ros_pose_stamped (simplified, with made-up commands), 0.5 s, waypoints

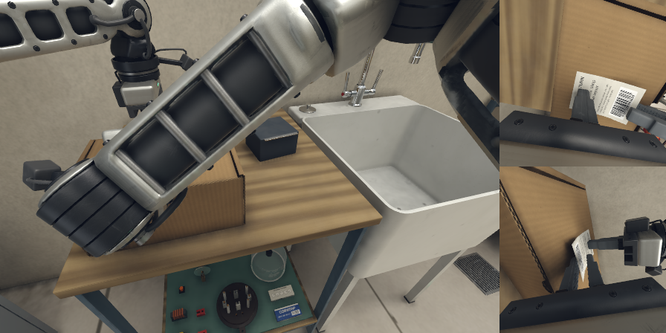R 450 94 157, 90 8 -42, 42 4 91, 16. L 539 101 145, 0 0 -100, -100 -9 0, 0. Base. Camera 125 -15 374, 78 -13 -61, -17 -99 0
right_pose: {position: {x: 0.4500, y: 0.0937, z: 0.1566}, orientation: {x: 0.570, y: 0.622, z: 0.396, w: 0.362}}
right_gripper: {position: 0.0161}
left_pose: {position: {x: 0.5390, y: 0.1014, z: 0.1451}, orientation: {x: -0.738, y: 0.675, z: -0.001, w: 0.001}}
left_gripper: {position: 0.0000}
base: {forward: 0.0000, left: 0.0000, turn_left: 0.000}

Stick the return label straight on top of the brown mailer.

right_pose: {position: {x: 0.4335, y: 0.0901, z: 0.1654}, orientation: {x: 0.571, y: 0.622, z: 0.395, w: 0.362}}
left_pose: {position: {x: 0.5359, y: 0.1009, z: 0.1431}, orientation: {x: -0.738, y: 0.675, z: 0.000, w: 0.001}}
left_gripper: {position: 0.0005}
